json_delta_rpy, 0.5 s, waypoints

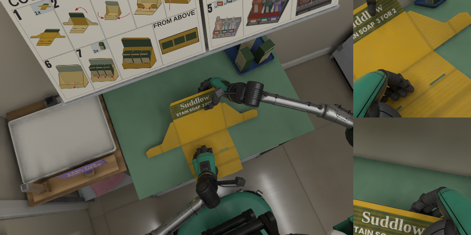R 592 -59 130, -7 51 -86, 97 -17 -18, 45, tips 15 17 124, 21 77 125, 4 77 125, -12 78 122, -28 79 109. L 386 0 20, -5 -21 -98, -97 22 0, 80, tips 15 0 124, 21 -94 126, 4 -94 125, -12 -95 121, -28 -95 107. Base. Camera 327 168 1134, 24 -11 -97, -42 -91 0

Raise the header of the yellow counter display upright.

{"right": {"position": {"x": 8.9, "y": 0.3, "z": -6.0}, "rotation": {"roll": -0.2, "pitch": 2.8, "yaw": -0.7}, "grip": 0.30, "thumb": {"thumb_x": 0.1, "thumb_y": 8.1, "thumb_z": 0.0}, "index": {"index_x": 0.0, "index_y": -9.6, "index_z": 0.0}, "middle": {"middle_x": 0.0, "middle_y": -9.6, "middle_z": 0.0}, "ring": {"ring_x": 0.0, "ring_y": -9.6, "ring_z": 0.0}, "little": {"little_x": 0.0, "little_y": -10.5, "little_z": 0.0}}, "left": {"position": {"x": -1.6, "y": -0.3, "z": -6.9}, "rotation": {"roll": 0.2, "pitch": 0.9, "yaw": -0.1}, "thumb": {"thumb_x": -1.0, "thumb_y": -0.2, "thumb_z": -0.1}, "middle": {"middle_x": -0.7, "middle_y": 2.8, "middle_z": 1.3}, "ring": {"ring_x": 0.0, "ring_y": 0.4, "ring_z": 0.2}, "little": {"little_x": 0.2, "little_y": -0.4, "little_z": -0.2}}}
